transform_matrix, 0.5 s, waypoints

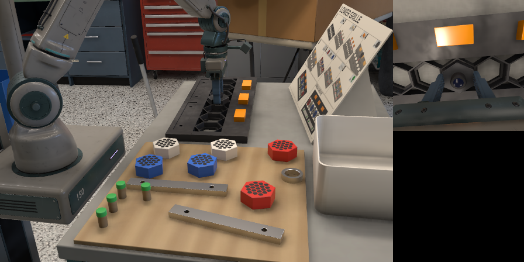R 423 355 865, 2 1 -100, 4 -100 -1, 53. Camera 625 -800 1276, -21 89 -41, 98 21 -5
matrix: 0.999 0.040 0.021 0.423 0.040 -0.999 0.011 0.355 0.021 -0.010 -1.000 0.865; gripper: 0.053

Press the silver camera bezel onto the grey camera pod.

matrix: 0.999 0.040 0.012 0.423 0.040 -0.999 0.010 0.354 0.012 -0.009 -1.000 0.871; gripper: 0.065
